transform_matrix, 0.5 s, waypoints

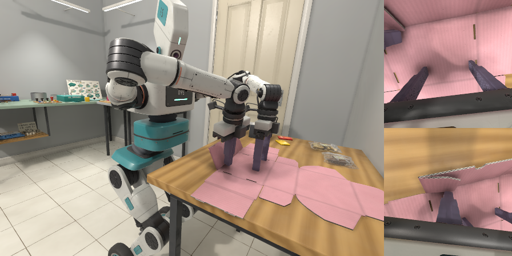R 436 -91 826, -10 25 -96, 33 92 21, 0. L 528 6 815, 0 0 -100, 1 100 0, 105. Base. Camera 648 -676 1090, -52 82 -24, 83 55 5
right matrix: -0.940 0.326 -0.100 0.436 0.293 0.922 0.252 -0.091 0.175 0.208 -0.962 0.826; gripper: 0.000
left matrix: -1.000 0.012 0.004 0.528 0.012 1.000 0.000 0.006 -0.004 0.000 -1.000 0.815; gripper: 0.105
base: 0.000 0.000 0.000

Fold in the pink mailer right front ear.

right matrix: -0.979 0.188 -0.079 0.485 0.172 0.970 0.170 -0.147 0.109 0.153 -0.982 0.831
left matrix: -1.000 0.016 -0.004 0.554 0.016 1.000 0.000 0.013 0.004 0.000 -1.000 0.825; gripper: 0.080
